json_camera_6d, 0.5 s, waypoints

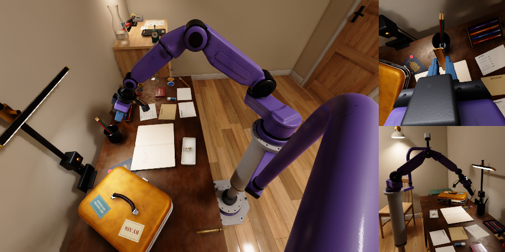R -320 -44 675, -51 55 66, 3 -75 66, 19. Camera 674, 0 -66 -75
{"arm": {"position": [-0.320, -0.044, 0.675], "rotation": [-0.860, -0.357, -0.364, 0.035, -0.753, 0.657], "gripper": 0.019}}

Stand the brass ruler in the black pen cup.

{"arm": {"position": [-0.356, -0.067, 0.651], "rotation": [-0.614, -0.523, -0.592, 0.004, -0.751, 0.660], "gripper": 0.000}}
